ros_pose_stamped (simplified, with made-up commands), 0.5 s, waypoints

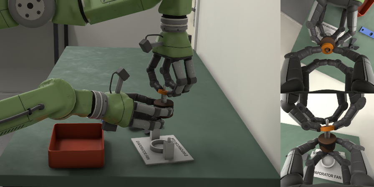R 621 216 944, 84 47 -26, 49 -87 0, 38, tips 19 -27 146, 18 28 146, -18 6 146, -18 -4 146. L 644 231 989, 1 0 -100, -62 78 0, 23, tips 18 19 131, 18 -20 131, -18 -5 130, -18 6 130. Base. Camera 614 -730 1306, -4 95 -32, 100 5 3
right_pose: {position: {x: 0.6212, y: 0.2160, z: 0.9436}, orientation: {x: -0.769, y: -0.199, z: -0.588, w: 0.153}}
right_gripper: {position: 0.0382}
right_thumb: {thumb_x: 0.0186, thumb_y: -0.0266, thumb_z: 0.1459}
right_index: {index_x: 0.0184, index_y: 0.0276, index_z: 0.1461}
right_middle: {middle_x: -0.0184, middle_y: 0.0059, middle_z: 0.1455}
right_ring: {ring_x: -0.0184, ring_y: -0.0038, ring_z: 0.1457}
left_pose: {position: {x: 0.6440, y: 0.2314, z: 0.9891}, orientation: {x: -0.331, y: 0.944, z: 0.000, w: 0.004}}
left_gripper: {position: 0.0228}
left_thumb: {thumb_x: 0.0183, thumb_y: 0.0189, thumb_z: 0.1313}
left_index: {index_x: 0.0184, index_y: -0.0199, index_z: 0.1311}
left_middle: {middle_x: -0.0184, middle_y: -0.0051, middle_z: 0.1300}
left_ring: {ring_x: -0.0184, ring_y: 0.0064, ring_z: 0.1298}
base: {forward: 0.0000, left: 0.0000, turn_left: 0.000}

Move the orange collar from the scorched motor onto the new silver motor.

right_pose: {position: {x: 0.6205, y: 0.2154, z: 0.9377}, orientation: {x: -0.772, y: -0.200, z: -0.584, w: 0.152}}
right_gripper: {position: 0.0234}
right_thumb: {thumb_x: 0.0183, thumb_y: -0.0041, thumb_z: 0.1374}
right_index: {index_x: 0.0184, index_y: -0.0057, index_z: 0.1324}
right_middle: {middle_x: -0.0184, middle_y: -0.0231, middle_z: 0.1275}
right_ring: {ring_x: -0.0184, ring_y: 0.0263, ring_z: 0.1254}
left_pose: {position: {x: 0.6439, y: 0.2312, z: 1.0005}, orientation: {x: -0.332, y: 0.943, z: -0.001, w: 0.002}}
left_gripper: {position: 0.0080}
left_thumb: {thumb_x: 0.0183, thumb_y: 0.0100, thumb_z: 0.1264}
left_index: {index_x: 0.0184, index_y: -0.0061, index_z: 0.1243}
left_middle: {middle_x: -0.0184, middle_y: 0.0062, middle_z: 0.1232}
left_ring: {ring_x: -0.0184, ring_y: -0.0049, ring_z: 0.1230}
base: {forward: 0.0001, left: 0.0001, turn_left: 0.000}
